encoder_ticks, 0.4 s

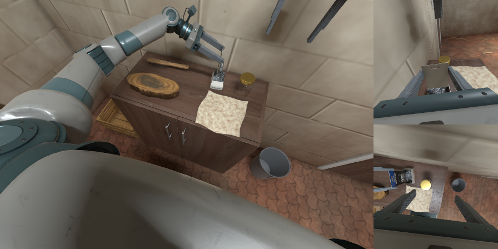R joints 107 18 -94 65 -76 99 -133, 725 -122 315, 0 0 -100, 0 -100 0, 128. L joints 65 39 -61 79 120 -57 -60, 734 98 178, 14 -89 -44, -99 -16 1, 78. Torso joints 683. Camera 118 25 590, 45 18 -88, 36 -93 0
3267,2258,983,2786,1182,3169,534,128,2787,2489,1350,2942,3419,1401,1367,78,683

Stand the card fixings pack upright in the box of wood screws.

3267,2258,983,2787,1182,3169,534,128,2771,2479,1358,2931,3422,1404,1339,72,683
